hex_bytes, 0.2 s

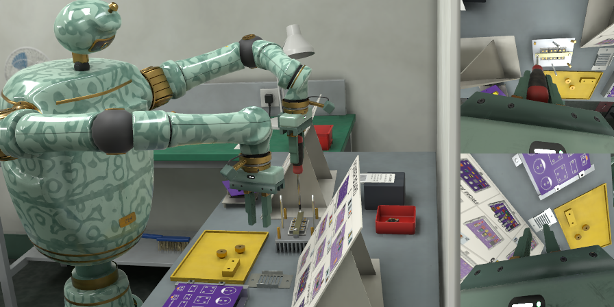R 15 580 1419, -1 100 0, -86 -1 50, 25. L 129 541 1735, -3 100 2, -46 1 -89, 29. Base. Camera 754, -2 29 96, 100 8 0

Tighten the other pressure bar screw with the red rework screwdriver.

800800800800800800C578028048057EE81331CD2E800800800
